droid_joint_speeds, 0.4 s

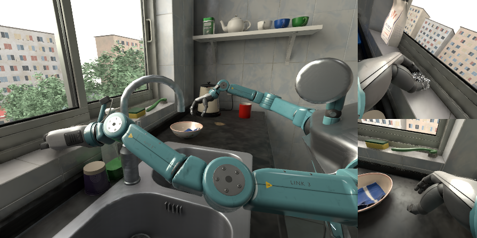R joints 128 62 -82 75 -78 62 -147, 729 -353 80, 8 54 -84, 99 -14 0, 45, tips 15 17 124, 21 77 126, 4 77 125. L joints 115 19 -49 37 15 -44 117, 956 318 156, 88 -35 -31, -37 -93 0, 16, tips 15 -27 125, 21 -57 125, 4 -59 126. Torso joints 20. Camera 439 638 349, 37 -89 -28, -93 -38 -2

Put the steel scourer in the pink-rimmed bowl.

[-0.01, -0.01, 0.00, -0.01, 0.00, -0.01, 0.00, 0.52, 0.000, 0.000, 0.000, 0.000, 0.000, 0.000, 0.000, 0.000, 0.000, 0.09, 0.22, -0.01, 0.38, 0.22, -0.30, -0.13, 0.98, 0.000, 0.005, 0.002, 0.001, -0.002, 0.002, 0.000, 0.000, 0.000, 0.003]
